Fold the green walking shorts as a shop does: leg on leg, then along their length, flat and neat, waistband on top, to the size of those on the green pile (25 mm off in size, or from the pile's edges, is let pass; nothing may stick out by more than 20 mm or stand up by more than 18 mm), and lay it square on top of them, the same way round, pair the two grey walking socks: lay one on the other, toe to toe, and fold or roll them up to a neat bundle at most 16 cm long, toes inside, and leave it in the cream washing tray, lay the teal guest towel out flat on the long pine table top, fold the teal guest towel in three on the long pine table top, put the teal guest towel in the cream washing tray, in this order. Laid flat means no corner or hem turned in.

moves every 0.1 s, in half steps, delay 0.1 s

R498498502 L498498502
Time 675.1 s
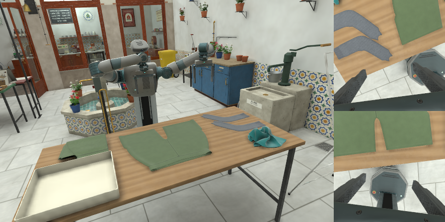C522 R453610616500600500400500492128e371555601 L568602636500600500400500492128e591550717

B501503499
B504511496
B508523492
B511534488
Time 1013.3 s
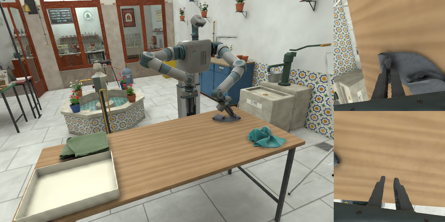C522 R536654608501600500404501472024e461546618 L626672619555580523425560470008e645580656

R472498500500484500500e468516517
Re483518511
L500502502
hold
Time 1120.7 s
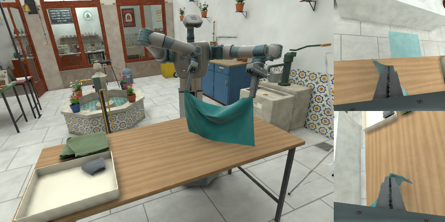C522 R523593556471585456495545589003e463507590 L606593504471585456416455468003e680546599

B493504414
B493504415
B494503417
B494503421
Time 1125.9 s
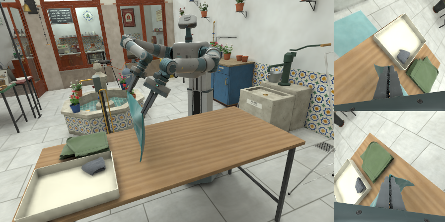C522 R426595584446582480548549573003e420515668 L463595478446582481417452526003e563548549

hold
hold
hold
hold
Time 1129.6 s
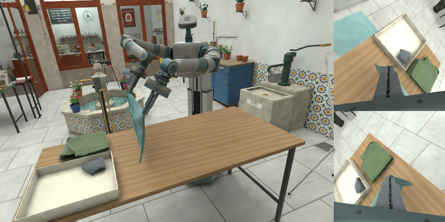C522 R426596586446582480548549573003e420515668 L465596478446582481417452526003e564549549

R530522521502500500500 L535518511498502500500
R540526520 L541522518
R544526520502498500500 L544524520
R546528520 L546526520e553518493
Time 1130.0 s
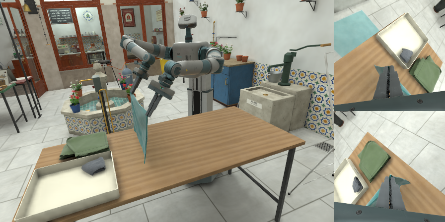C522 R430599588446582481548549573003e420516667 L470599478446582481417452527003e571551547

R544528520 L546526520500502500500e551516494
R544528520 L544526520e549512496
R542526520 L544526520
R546526520502498500500 L546526520498502500500
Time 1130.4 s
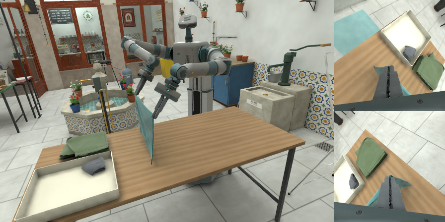C522 R437604591446582481547548574003e422518664 L477604481446582481417452528003e581554546

R548526520 L548526522
R550528523502498500500 L550524523498502500500
R550528523 L550524523
R550526523502498500500e523512472 L550526523498504500500
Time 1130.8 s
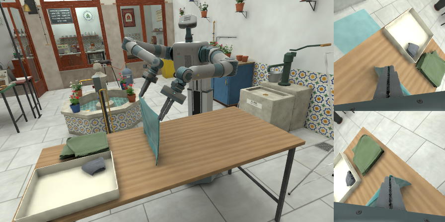C522 R445608593446582481546548575003e424520661 L484608484446582480417452529003e591556546

R550526523 L550526523
R550526523502498500500 L550524521
R550526523 L552526521
R550526523502498500500 L550524521500502500500
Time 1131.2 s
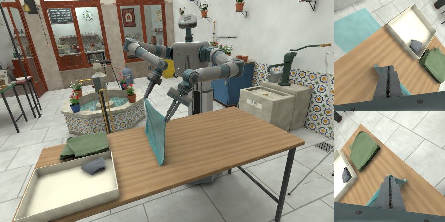C522 R453613596446582481545547576003e428522656 L492613487446582480417453530003e601558547

R550528521 L550526521
R550532521502498500500 L550530521498504498500
R550536521502498500500 L550536521
R548540522 L550538523498504498500
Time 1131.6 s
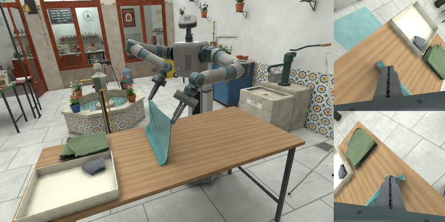C522 R460617599446582481544547576003e432525652 L499617489446582481418452531003e609560548

R548542522502498498500 L550542523
R548542522502498498500 L548540522498502498500
R550542521502496498500 L550542521498502496500e537508511
R550544521502496498500 L548540520e535506511
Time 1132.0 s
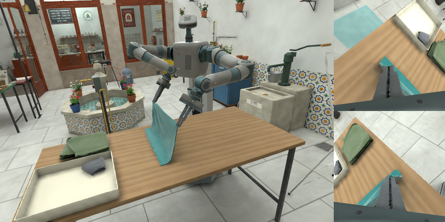C522 R469624602447583481544546578003e436530647 L508624492446582481418454533003e617562550

R548542520 L550542521500504496500e533506511
R550544523502498498500 L548542520
R548542522502498498500 L550542521500504496500
R550544521502498498500 L548542520
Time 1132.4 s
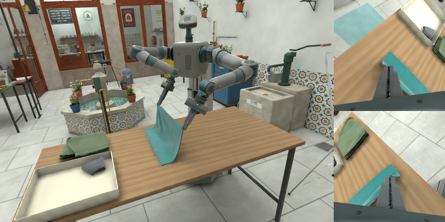C522 R476631605448583481542545579003e441536643 L516631495448583481417455534003e623563552

R546540520502498498500 L546538520498502498500
R535530515 L535528517
hold
hold
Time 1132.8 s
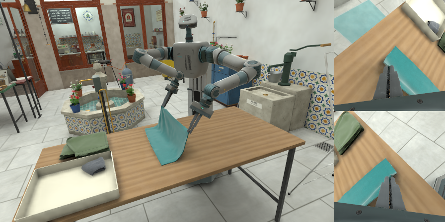C522 R484638607449584482542543580003e446542639 L523638497448584482417457535003e629564554

hold
hold
hold
hold
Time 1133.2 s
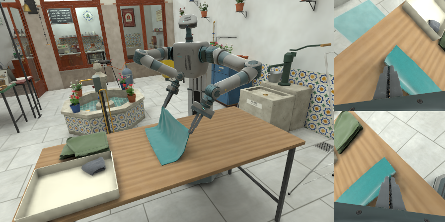C522 R485639608449584482542543580003e447543638 L524639498448584482417457536003e630564555

hold
L502496500
R502498504
hold
hold
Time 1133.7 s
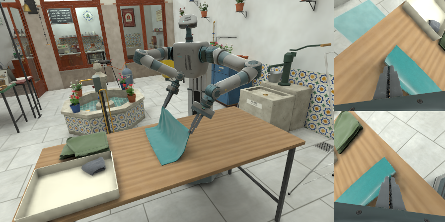C522 R485639608449584482542543580003e447543638 L524639498448584482417457536003e630564555

hold
hold
R513514507502498500500 L513514507498502498500
R527530512502496498500 L527530512498502496500
R541544516504496496500e530534483 L541544518499504494500
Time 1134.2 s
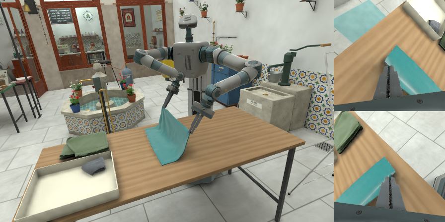C522 R485639608449584482542543580003e447543638 L525639498448584482417457536003e630565555

R547548518504496496500 L544548520499504494500
R547550518504496496500 L546550522499504494500
R547552518504496496500 L544550522498504496500
R547550518502496496500 L544548522498504496500
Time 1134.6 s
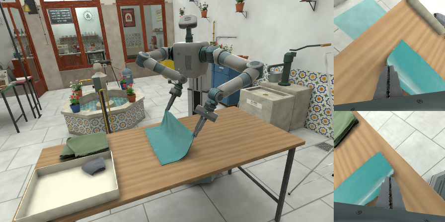C522 R492647610451585483541540582003e452549635 L531647500451585482417460538003e634566557

R545550518502496496500 L544548520499504494500
R541546516502496496500e518560496 L539546517501504494500
R535544513504496496500e508570503 L533542517501504494500
R529542511504496496500e501568506 L529540515501504494500
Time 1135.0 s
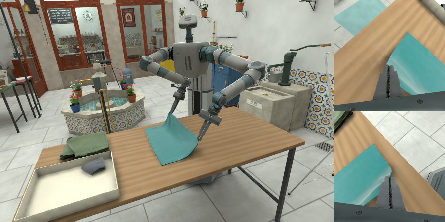C522 R498654612452586483540539583003e457557633 L537654503453586483416462540003e637567559

R525540512504496496500e506554505 L527540514499504494500
R525538512502496496500e512540501 L525538512499504494500
R527538510502496496500e516536499 L525538512499504494500
R527540510502496496500e510548505 L525538512498504496500
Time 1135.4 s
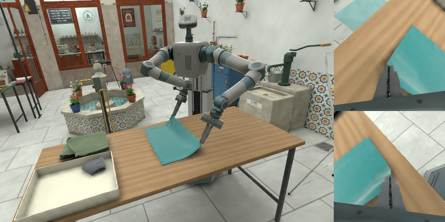C522 R503662614455588484538535585003e458566634 L542662505455588484416465542003e638568559

R525538510504496496500e503562512 L525536512498504496500
R519534510502496496500e499558514 L521532510500504496500
R515528509502496496500 L517526510501504494500
R513526507502496496500 L511524509
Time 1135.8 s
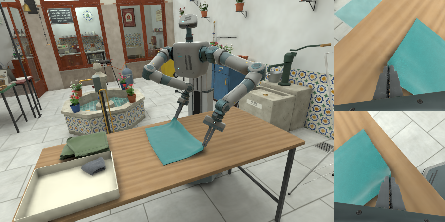C522 R508668615457589485537533587003e460574635 L546668506457589485416467544003e639570560

R513524507502498496500 L511522507501502494500
R512522505502498496500 L511522507
R510522505500498496500 L509520507500502496500
R508520505500498496500 L507518507
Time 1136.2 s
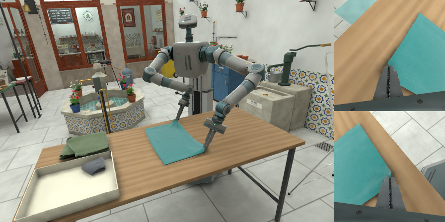C522 R510672616459590485537531588003e460578636 L548672507459590486416469545003e638571560

R506518505 L504516504
R504516504e501520506 L504516504
R502514504e499528510 L502514504
R502510504 L502510504
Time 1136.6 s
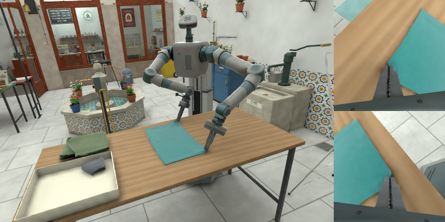C522 R511676616460591485536530588003e460581636 L549675507460591486416470545003e637573560

hold
R500502502
hold
hold
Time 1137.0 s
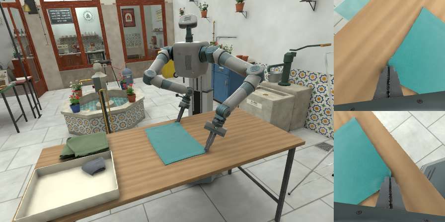C522 R511677616461591485536530588003e460584638 L550677507460591486416470545003e637573560

hold
R500498502500500500510 L500496502498500500510
hold
hold
hold
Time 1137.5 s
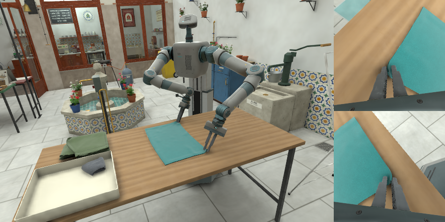C522 R511677616460591485536530588013e460584638 L550677507460591486416470545013e637573560

hold
R501498506 L504498502
R503498508 L508498501
R507498517 L514498497
R508498521 L519496494
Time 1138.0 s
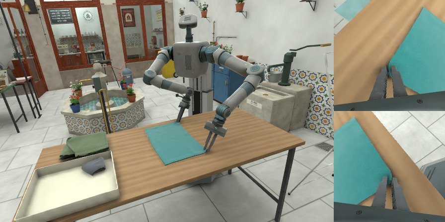C522 R511677616460591485536530588013e460584638 L550677507460591486416470545013e637573560

R510500525 L521498492
R512500525 L523498494
R512500527 L523498494
R512500527 L525498492
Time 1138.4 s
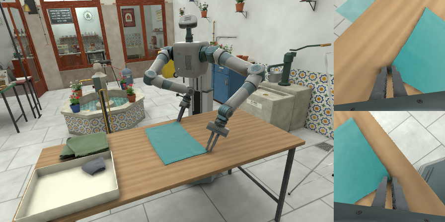C522 R512677619460591485536530588013e461585638 L553677506460590486416470545013e639573561

R512500527 L525498490
R512500527 L525498490e500494498
R512498525 L523498492e500494498
R510498525 L523496492
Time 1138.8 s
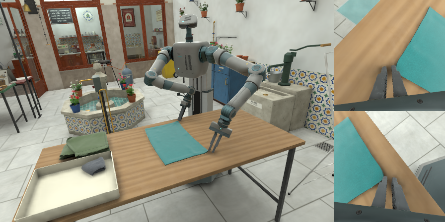C522 R514677623461591485536530588013e462586638 L557677504460590486416470545013e640572561

R508490521 L521488494
R506480519 L519478494
R505472514 L514470495
R503468510 L512466497
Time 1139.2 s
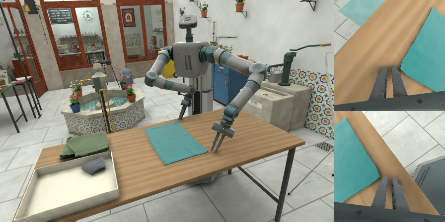C522 R516677626461591485536530588013e463587638 L560676502460590486416470545013e641571562

R494464499 L506462501
R483460484 L499458506
R472456473 L495456510
R469454469 L491454511
